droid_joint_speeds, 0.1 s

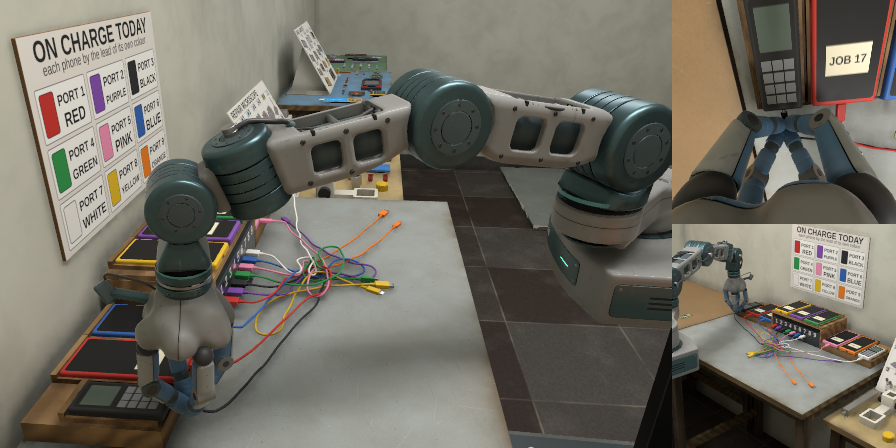R joints -53 27 72 38 4 66 160, 669 366 53, 7 0 -100, -74 -67 -5, 0, tips 0 -10 156, 13 0 157, 0 8 159, -9 0 159. Torso joints 597. Base. Camera 432 862 530, 11 -90 -42, -99 -12 0

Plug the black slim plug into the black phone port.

[0.02, -0.03, 0.00, -0.02, 0.00, 0.03, 0.01, 1.00, 0.000, -0.125, 0.055, 0.155, 0.000, 0.090, 0.000, 0.190, 0.099, -0.191, 0.000, 0.100, 0.000, 0.000, 0.000, 0.00]
